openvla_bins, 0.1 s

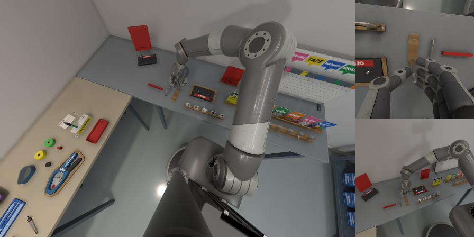R 2 -262 867, -11 32 94, -93 -37 2, 13, tips 0 -21 176, 30 12 178, 0 15 179, -30 11 178. Base. Camera 816, 0 -36 -93

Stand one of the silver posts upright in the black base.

128 128 128 128 128 128 18 128 131 127 128 129 128 128 126 128 128 129 128 128 128 128
